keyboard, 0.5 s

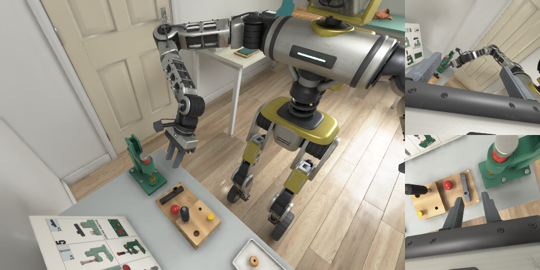R -105 535 410, -34 90 -26, -61 0 79, 34. L 277 171 184, -86 7 50, 43 -41 80, 110. Camera 700, 0 71 71, 100 1 0

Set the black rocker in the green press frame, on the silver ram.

R> d21 f83 s14 l1
